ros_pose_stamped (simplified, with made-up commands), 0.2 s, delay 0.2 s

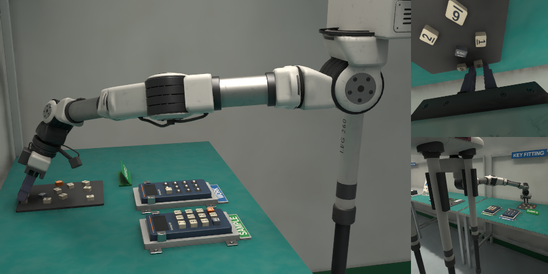R 885 -409 27, 47 -4 -88, 9 100 0, 17. Base. Camera 844 863 508, -32 -91 -27, -94 33 0
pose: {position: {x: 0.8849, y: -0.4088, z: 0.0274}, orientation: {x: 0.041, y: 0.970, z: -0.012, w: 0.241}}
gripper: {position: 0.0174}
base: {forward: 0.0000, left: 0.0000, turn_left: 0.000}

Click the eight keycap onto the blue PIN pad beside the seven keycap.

pose: {position: {x: 0.8831, y: -0.4078, z: 0.0426}, orientation: {x: 0.041, y: 0.970, z: -0.012, w: 0.241}}
gripper: {position: 0.0002}
base: {forward: -0.0002, left: -0.0002, turn_left: 0.000}
